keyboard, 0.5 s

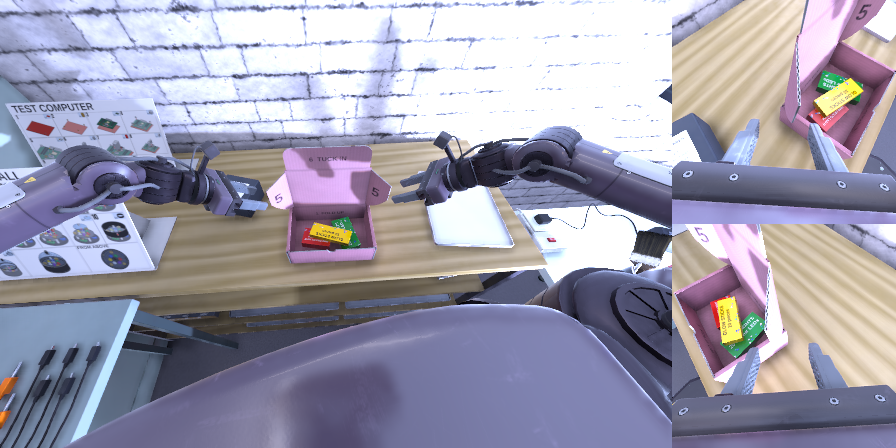R 172 436 400, -63 70 34, 48 1 88, 55. L -204 437 376, 57 70 42, 59 0 -80, 55. Base. Head -18 56. Camera 613, 0 83 56, 100 0 0

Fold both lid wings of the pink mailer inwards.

R> a2 f5 w52 i1 q28 j2 L> a3 f5 w51 i1 e28 l2
